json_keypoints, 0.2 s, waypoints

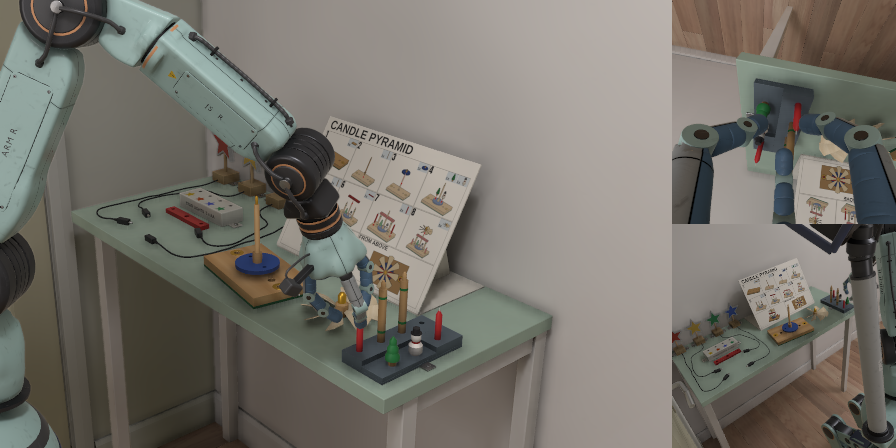R 389 -290 105, 34 -6 -94, 35 94 6, 34, tips 0 -25 146, 21 12 147, -21 12 147. Base. Camera -440 -1146 724, 63 68 -38, 74 -67 2
{"arm": {"points": [347.4, -282.6, 217.4, 379.3, -315.4, 103.2, 398.0, -265.3, 106.6], "thumb": [0.0, -25.1, 146.3], "index": [21.3, 12.4, 146.9], "middle": [-21.4, 12.4, 146.7]}, "base": [0.0, 0.0, 0.000]}

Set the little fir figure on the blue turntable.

{"arm": {"points": [379.5, -306.7, 217.4, 413.4, -341.6, 104.4, 427.6, -289.8, 105.5], "index": [20.8, 12.0, 146.4], "middle": [-21.5, 12.4, 146.7]}}
